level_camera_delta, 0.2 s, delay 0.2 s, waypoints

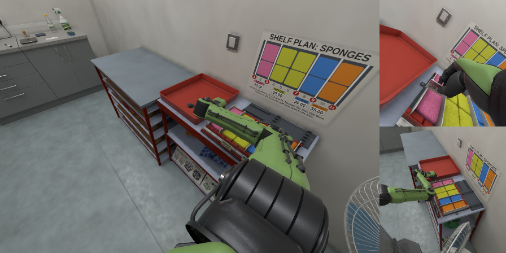R 153 527 623, 26 92 29, 58 -39 71, 0, tips 15 39 124, 24 53 125, 6 52 125, -10 43 55. Base. Head -49 46. Camera 641, 0 72 70, 100 0 0

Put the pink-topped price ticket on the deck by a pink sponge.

R460530435490511507500t500513495i498494498m500493496r500500500 B500500500 E500500
